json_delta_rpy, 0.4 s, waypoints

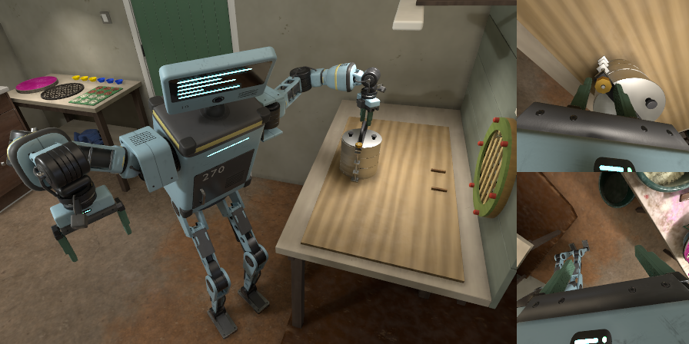R 379 -485 428, 0 0 -100, 0 -100 0, 110. L 189 717 213, 0 0 -100, 94 -34 0, 40. Base. Camera 1036 -499 973, -67 47 -58, 61 79 -7

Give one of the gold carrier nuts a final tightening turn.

{"right": {"position": {"x": -0.1, "y": 0.0, "z": 0.0}}, "left": {"position": {"x": 2.7, "y": -5.0, "z": 45.4}, "rotation": {"roll": 0.0, "pitch": 0.0, "yaw": 3.0}}}
